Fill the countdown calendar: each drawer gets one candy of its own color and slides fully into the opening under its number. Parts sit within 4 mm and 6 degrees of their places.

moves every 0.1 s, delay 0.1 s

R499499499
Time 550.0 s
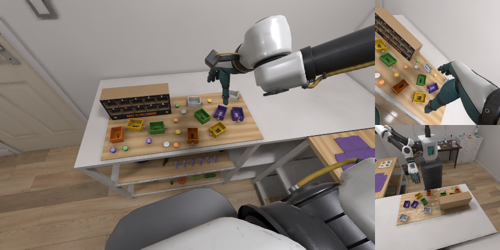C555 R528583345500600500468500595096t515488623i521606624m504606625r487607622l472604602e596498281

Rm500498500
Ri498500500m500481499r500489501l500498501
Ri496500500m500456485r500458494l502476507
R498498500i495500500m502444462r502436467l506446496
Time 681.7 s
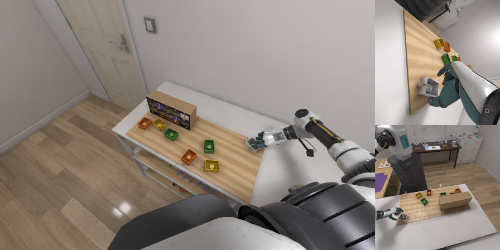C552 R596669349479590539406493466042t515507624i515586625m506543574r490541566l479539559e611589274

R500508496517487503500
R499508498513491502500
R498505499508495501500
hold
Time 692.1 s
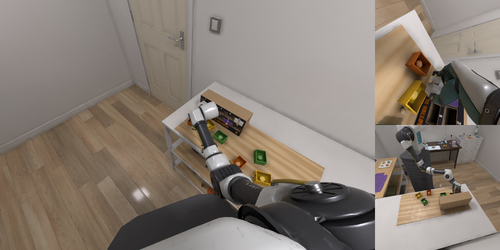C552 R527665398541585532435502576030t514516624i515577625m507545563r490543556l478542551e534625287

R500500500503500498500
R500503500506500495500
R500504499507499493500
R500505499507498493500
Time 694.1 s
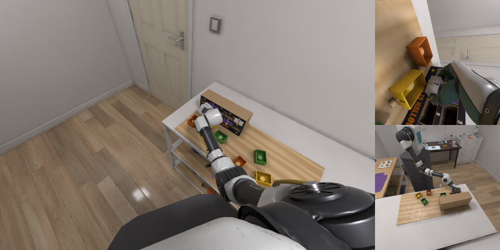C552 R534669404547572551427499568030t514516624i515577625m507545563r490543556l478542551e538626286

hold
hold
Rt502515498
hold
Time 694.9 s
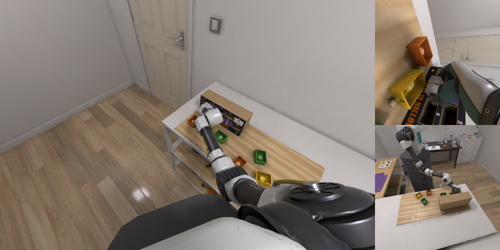C552 R534669404546573551426499568030t515516624i515577625m507545563r490543556l478542551e538626286

Rt500509499i501491499
Rt500501500i500498500
Rt500498500i500502500
Rt500496500i500504500
Rt500493500i500508500m500499502r500499501l500499501
Ri500507500m500499505r500497503l500500503
Rt500496500i500504500m500498507r500498506l500499503
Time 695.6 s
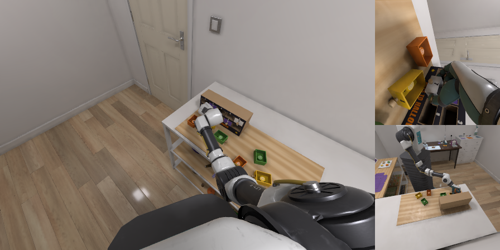C552 R534669404546573551426499568037t515511624i515581626m507545563r490542556l478541551e538626286

Rt500499500m500499507l501498506
R498498497m500500506r500500503
R493498492t500501500r500500502l500500503
R489500484r500500502l500500502
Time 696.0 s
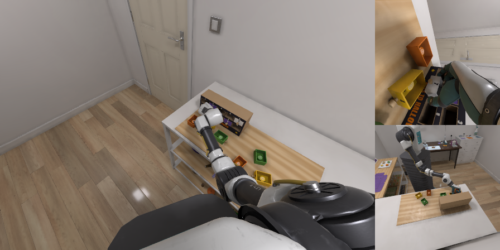C552 R534669404546573551426499568042t515508624i515586626m507543572r490540562l479539557e538626286

R488502477m500500501r500500502
R494504473r500500502
R504504474r500500502
R513504481
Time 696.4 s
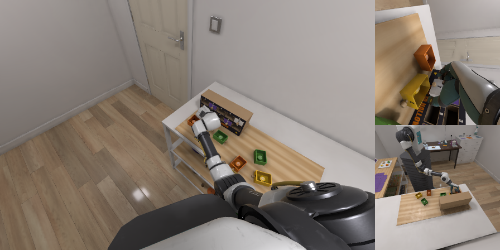C552 R530670396546573551426499568041t515508624i515586626m507544574r490540564l478539559e537629279

R516502491
R515499501
R515498511
R516498516
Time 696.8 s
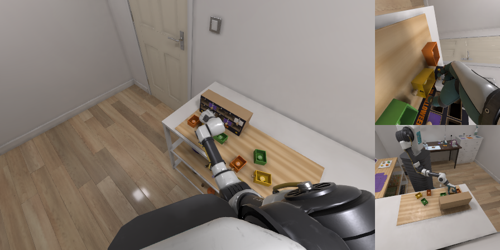C552 R536671392546573551426499568041t515508624i515586626m507543574r490540566l478539559e541631275

R513498514
R508498509
Ri500499500
R501498500
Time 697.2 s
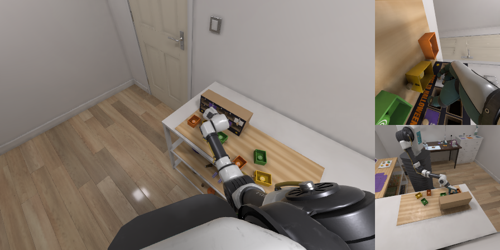C552 R541671397546573551426500568041t515508624i515586626m507543574r490540566l478539559e544629279

hold
hold
R493496492t500499500i500499500
R488494485499499500500
R489492479495494500500i500500499
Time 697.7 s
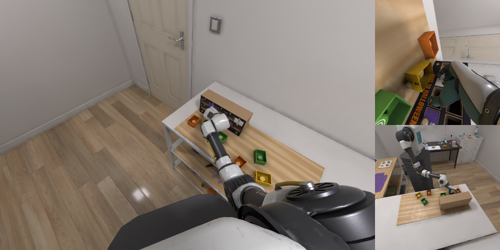C552 R541671397546572551426500568041t515508624i515586626m507543574r490540566l478539559e545629279

R496491479490487500500i500501500
R503492482487480499500
R508494484487475497500
R510495486488472496500
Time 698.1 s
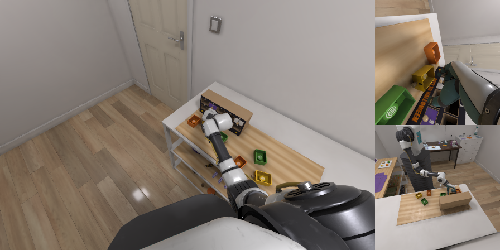C552 R538669390540578549418506556042t515508624i515586625m507543574r490540566l478539559e549630276

R511495486489470496500
R511495485491468497500
R512496483493467498500
R513497482494466499500
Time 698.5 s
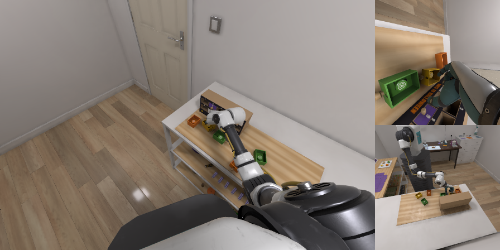C552 R542668385525583550403517520042t515508624i515586625m507543574r490540566l478539559e562626279

R514497480495466500500
R515498479497466503500
R516499477498467506500
R517501476500468509500
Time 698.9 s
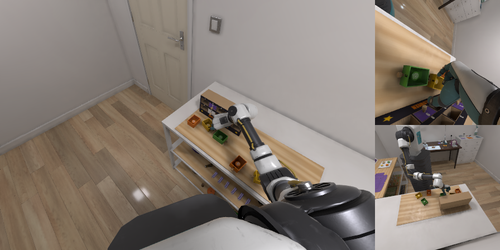C552 R546668377502586552405517476042t515508624i515586625m507543574r490540566l478539559e574620283

R517501475502469511500
R516504476503473513500
R514505478504478514500
R510507483504484512500
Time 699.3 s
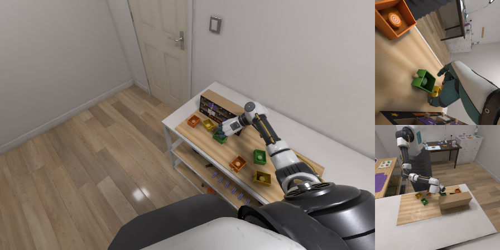C552 R551669368471583548420507440042t515508624i515586625m507543574r490540566l478539559e584614284

R507508488503490509500
R503505493502495505500
hold
hold
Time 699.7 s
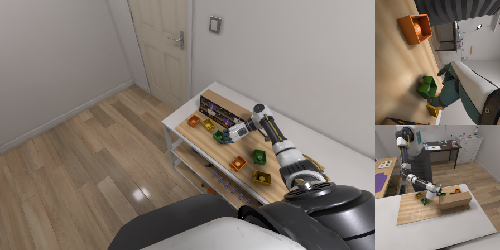C552 R553672363453576546430500428042t515508624i515586625m507543574r490540566l478539559e586612285

hold
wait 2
R501502500
R502505501
R501510501
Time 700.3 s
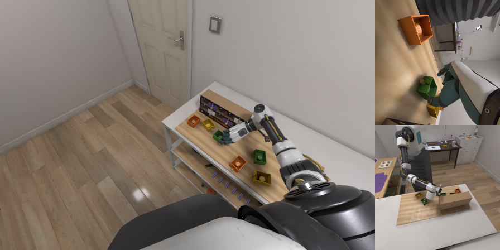C552 R553672363453576546431500428042t515508624i515586625m507543574r490540566l478539559e586612285

R499512501
R498513501
R498510500
R498506499
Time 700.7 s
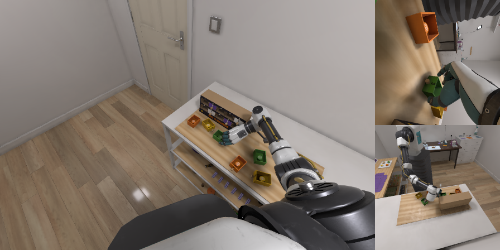C552 R554677364453575546431500428042t515508624i515586625m507543574r490540566l478539559e582613287

R499501499
hold
hold
hold
hold
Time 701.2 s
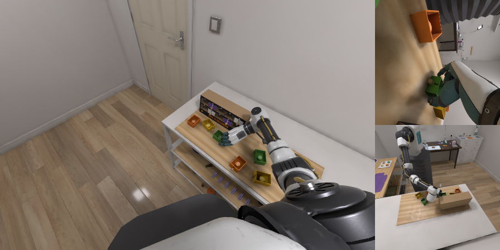C552 R554679364453576546431500428042t515508624i515586625m507543574r490540566l478539559e581613288

R500498500
hold
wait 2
Rt500505500i500495500
Rt500511500i500489500
